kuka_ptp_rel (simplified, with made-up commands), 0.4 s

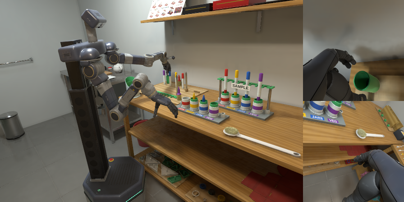R joints 12 26 15 109 10 -100 -22, 481 -320 131, 0 0 -100, 100 0 0, 96, tips 15 -12 123, 21 106 124, 4 106 125, -13 107 122, -28 104 102. L joints 29 79 76 36 -80 -53 13, 508 720 122, 0 0 -100, -27 -96 0, 72, tips 15 -3 124, 24 -90 125, 6 -90 125, -10 -40 66, -21 -39 59. Torso joints 574. Base. Camera 520 -1315 602, -10 93 -36, 99 7 -9

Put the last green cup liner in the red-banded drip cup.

L: PTP_REL {A1 1.11, A2 -2.10, A3 -0.51, A4 -2.40, A5 0.32, A6 2.03, A7 1.95}
L: GRIP(62.5)
L: SET_thumb({thumb_x 0.1, thumb_y -5.3, thumb_z 0.5})
L: SET_index({index_x -1.0, index_y 3.2, index_z 0.5})
L: SET_middle({middle_x 0.0, middle_y 3.0, middle_z 0.0})
